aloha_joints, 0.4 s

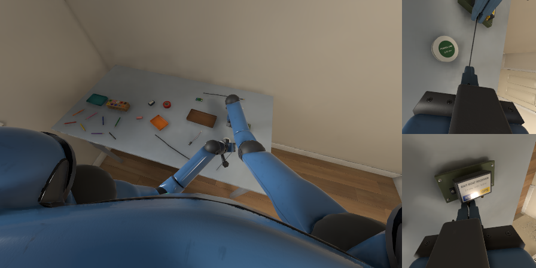R joints -15 41 47 -18 -101 22, 612 -141 838, -13 -35 -93, -11 -93 36, 8. L joints -36 1 100 13 -57 36, 469 -118 843, 44 -55 -71, -10 -81 57, 0. Torso joints 680. Base. Camera 97 12 1590, 50 9 -86, 17 -98 0
[-0.627, 0.010, 1.740, 0.229, -0.999, 0.622, 0.00, -0.265, 0.709, 0.828, -0.314, -1.756, 0.376, 0.08, 0.680, 0.000, 0.000, 0.000]

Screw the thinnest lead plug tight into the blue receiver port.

[-0.625, 0.009, 1.741, 0.233, -1.001, 0.620, 0.00, -0.040, 0.572, 1.099, 0.226, -1.726, 0.178, 0.00, 0.680, 0.000, 0.000, -0.001]
